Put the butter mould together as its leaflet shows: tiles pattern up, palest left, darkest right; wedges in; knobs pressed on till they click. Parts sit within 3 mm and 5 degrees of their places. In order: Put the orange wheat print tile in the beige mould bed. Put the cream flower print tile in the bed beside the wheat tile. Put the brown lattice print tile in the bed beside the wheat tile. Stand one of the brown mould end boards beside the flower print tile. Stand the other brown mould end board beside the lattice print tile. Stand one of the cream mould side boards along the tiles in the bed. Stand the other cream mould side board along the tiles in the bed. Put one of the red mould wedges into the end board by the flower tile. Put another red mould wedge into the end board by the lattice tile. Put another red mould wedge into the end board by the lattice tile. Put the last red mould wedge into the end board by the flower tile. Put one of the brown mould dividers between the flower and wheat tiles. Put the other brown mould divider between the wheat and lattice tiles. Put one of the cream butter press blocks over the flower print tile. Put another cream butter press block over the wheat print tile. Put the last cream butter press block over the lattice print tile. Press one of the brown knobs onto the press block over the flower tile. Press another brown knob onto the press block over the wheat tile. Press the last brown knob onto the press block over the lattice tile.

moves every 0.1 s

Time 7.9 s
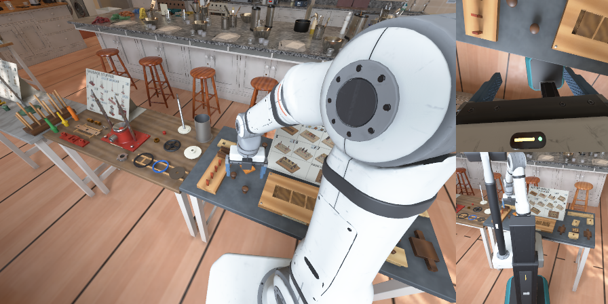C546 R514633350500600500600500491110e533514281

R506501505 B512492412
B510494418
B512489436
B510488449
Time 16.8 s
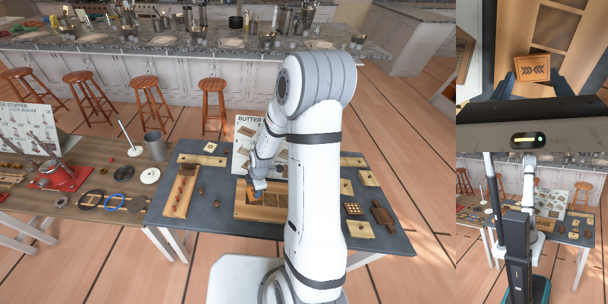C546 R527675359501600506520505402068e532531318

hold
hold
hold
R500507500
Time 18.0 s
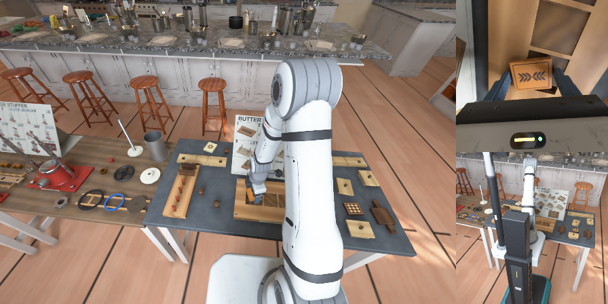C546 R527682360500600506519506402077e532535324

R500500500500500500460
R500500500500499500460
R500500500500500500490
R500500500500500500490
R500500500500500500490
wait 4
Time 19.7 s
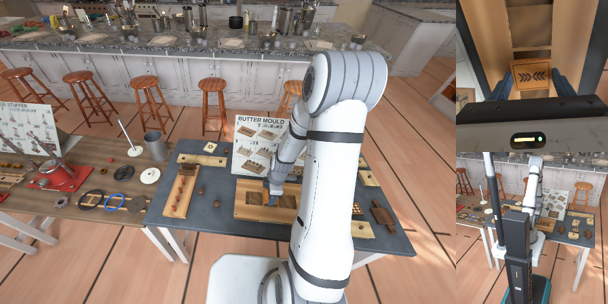C546 R545677353499600500490500401067e543531319

R504506499
hold
hold
hold
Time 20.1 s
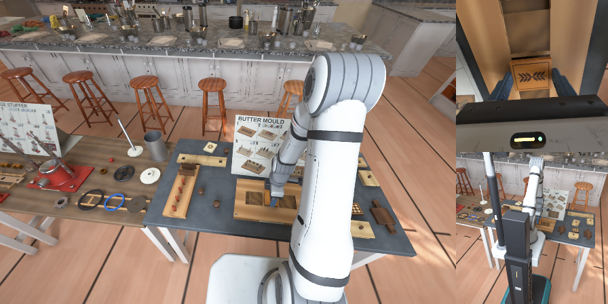C546 R546679353499600500488500401067e544532321

R500504500
R500508500
R500509500
R500507500
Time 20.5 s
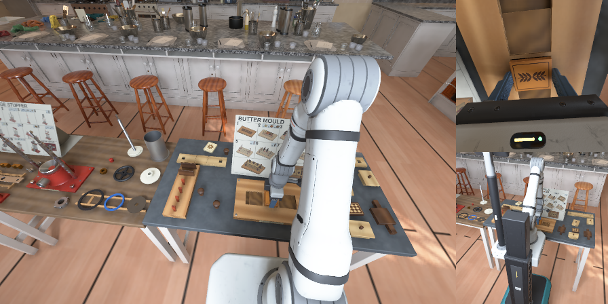C546 R546681352499600500488500401067e545534323

R500504500
R500501500
hold
hold
R500500500500500500510
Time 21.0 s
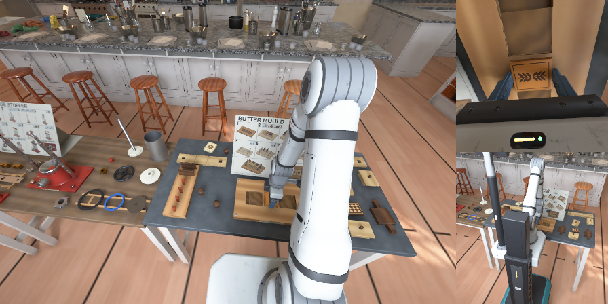C546 R546682353499600500488500401067e545535324

hold
hold
hold
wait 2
R497491501
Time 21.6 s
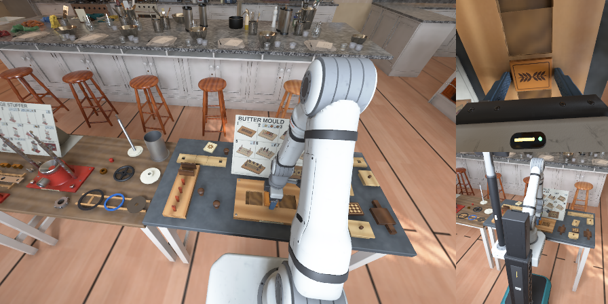C546 R546682353499600500488500401077e545535324

R492483504500501500503
R477482511500502501500
R462486519500503502500
R454492524501503503500
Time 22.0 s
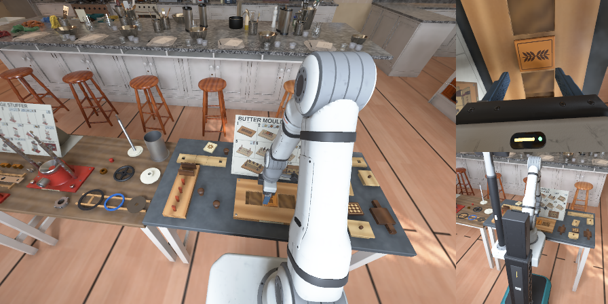C546 R539676356498600500486500401080e539531320

R452496525501503503500
R451499525500503503500
R450500525500504503500
R449500526501504503500
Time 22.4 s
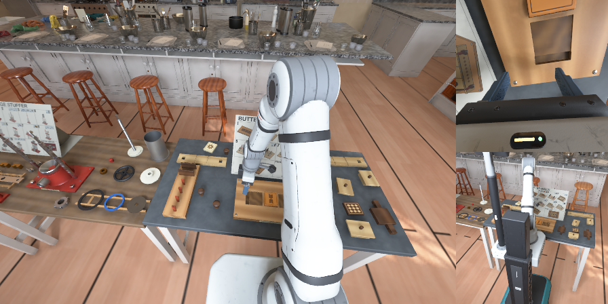C546 R516675368494600501480499402080e528534323

R449500526501503503500
R450500526501503503500
R450500526501504503500
R451499526501504503500
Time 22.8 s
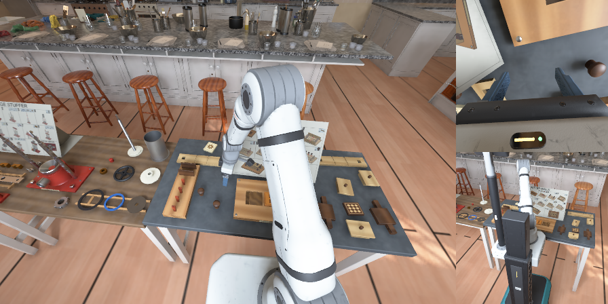C546 R494675379491600502475500403080e517540326

R452499527501504503500
R455500531501504504500
R460500537501504504500
R468499544502504504500
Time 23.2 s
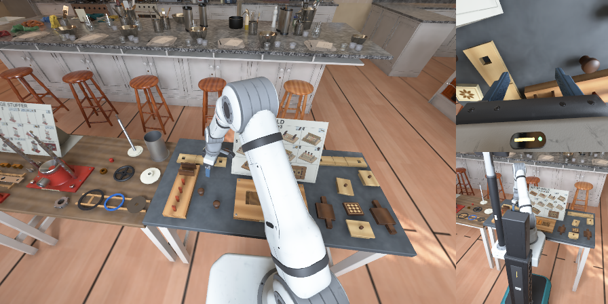C546 R476675390487599503470499405080e508548331

R477499550502504503500
R489500554501504503500
R498500557501504503500
R504500557502504503500
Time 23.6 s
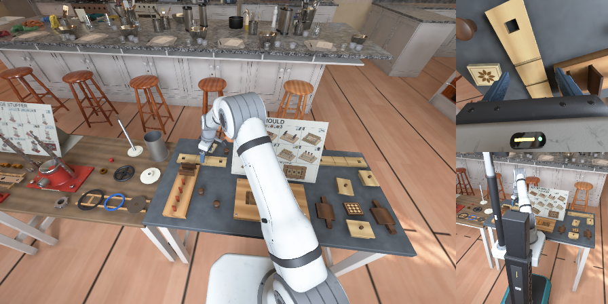C546 R468674414483598506464499407080e507562341

R507501555502504503500
R508504551502503503500
R507506544501503502500
R505510528501502501500
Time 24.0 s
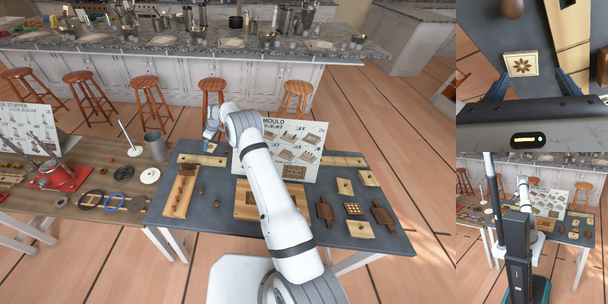C546 R470676436479598508459499409080e510580350

R502512512
R501508503
hold
hold
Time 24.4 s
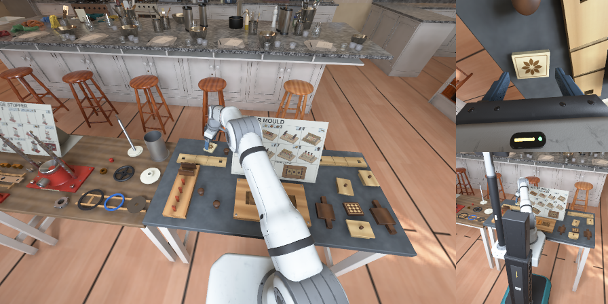C546 R471679439479597509459499409080e510585352

hold
R500506500
R500513500500500501500
R499516500
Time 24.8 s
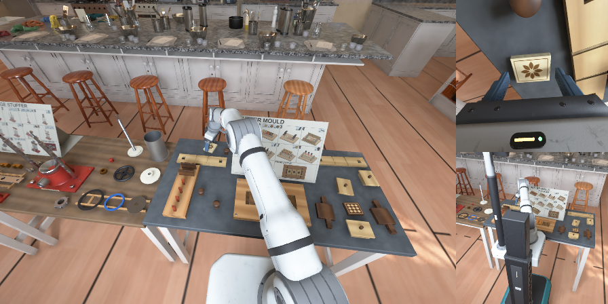C546 R471683439478597509459499409080e510587353

R500513500
R500507499
R500503499
hold
R500500500500500500460
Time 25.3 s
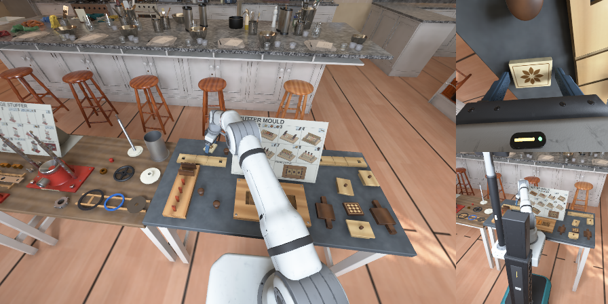C546 R471686439478597509459499409080e510589353

R500499500500500500460
R500499500500500500460
R500499500500500500460
R500500499500500500460
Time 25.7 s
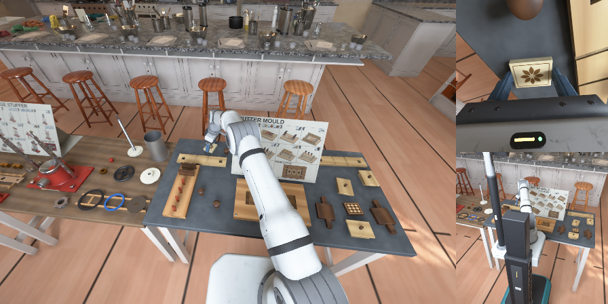C546 R471686439478597509459499409068e510589353

R500500499500500500490
R500500500500500500490
R500500500500500500490
hold
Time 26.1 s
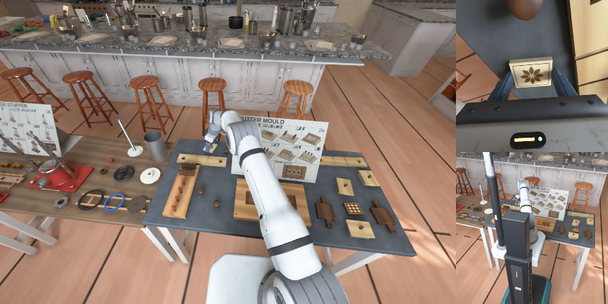C546 R471686439478597509459499409067e510589353

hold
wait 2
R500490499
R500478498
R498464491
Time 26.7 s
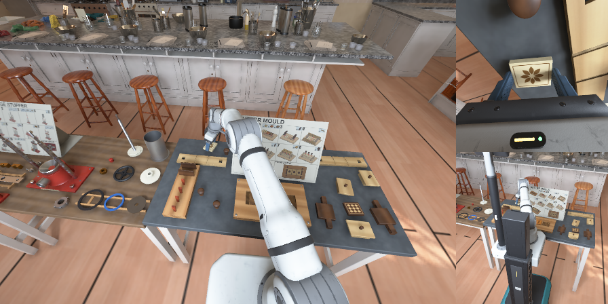C546 R471682438478597509459499409067e510586352

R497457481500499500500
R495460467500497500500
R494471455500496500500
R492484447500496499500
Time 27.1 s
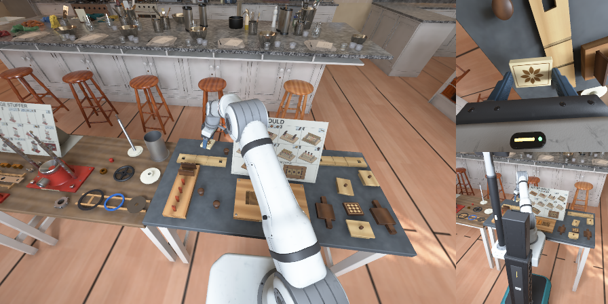C546 R469666426478597509462500408068e510564343

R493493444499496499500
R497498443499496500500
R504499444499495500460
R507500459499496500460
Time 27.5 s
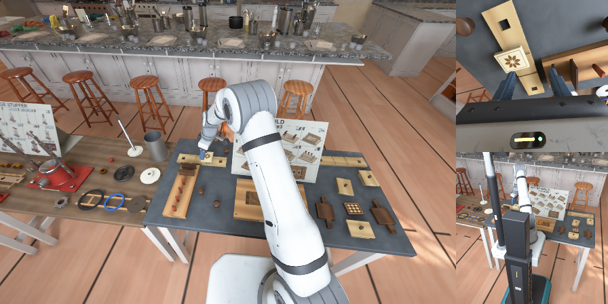C546 R468664405478597508466500406057e510548331

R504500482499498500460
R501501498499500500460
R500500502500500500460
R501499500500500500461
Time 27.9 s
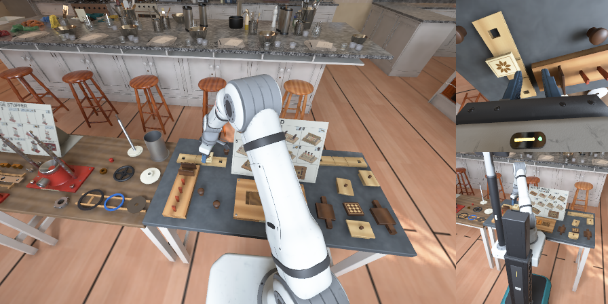C546 R469664397478597507469499405030e510545329

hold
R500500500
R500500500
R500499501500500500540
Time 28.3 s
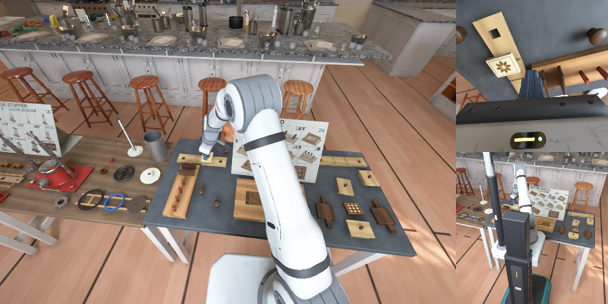C546 R470664397478597507469499405000e510545329

R500499507500498498540
R500499516499495494540
R498504529497491490540
R498512540497488487540
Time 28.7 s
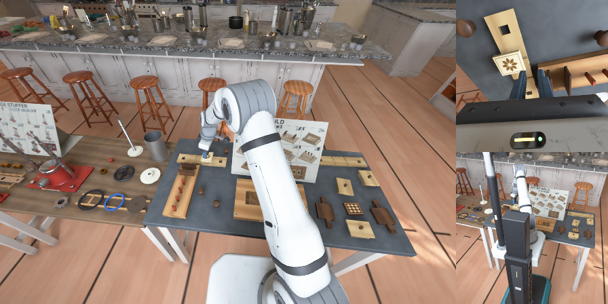C546 R469664402483598504474500403019e508551334

R498521539498489487540
R499526530499492490540
R499524516499495495538
R500519506500498498500
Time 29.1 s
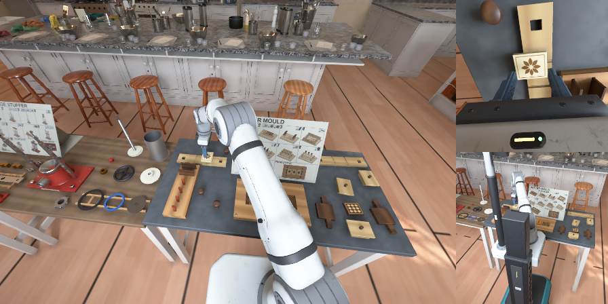C546 R469674417499600499489499401059e503569343

R500510501
hold
hold
hold
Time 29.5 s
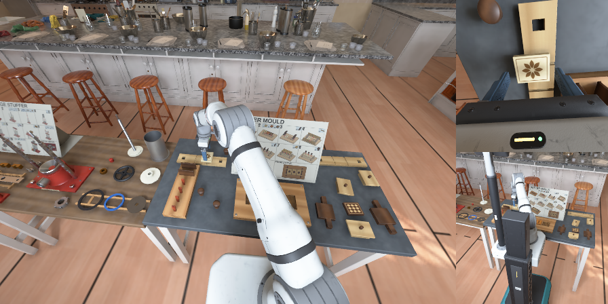C546 R469677417500600500489500401079e502571344

R500507499
R500514499
R500516499
R499513500
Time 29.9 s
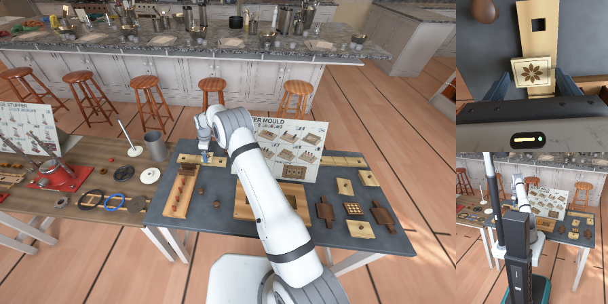C546 R469681417500600500489500401079e502574345

hold
R500502500
hold
R501500499500500500460
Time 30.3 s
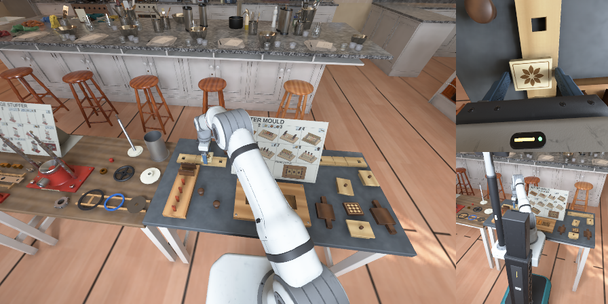C546 R468683417500600500489500401079e501575345

R500500499500500500460
R500500500500500500460
R500499500500500500460
R500500500500500500490
R500500500500500500490
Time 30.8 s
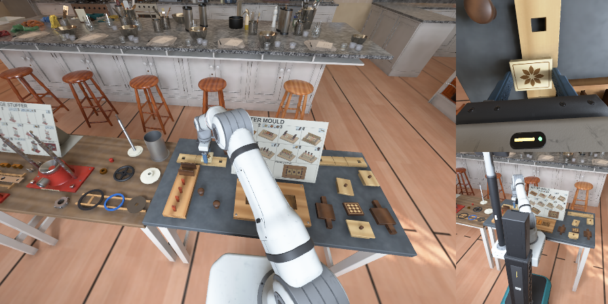C546 R469684417500600500489500401067e501575345

R500500500500500500490
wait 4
R500490499
R500479498
R499465494
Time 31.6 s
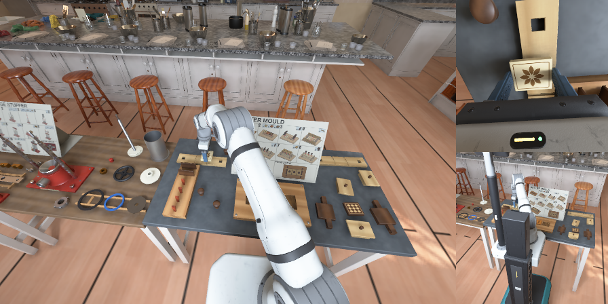C546 R469679417500600500489500401067e502572344

R498459487
R496464473
R496475460
R501487453
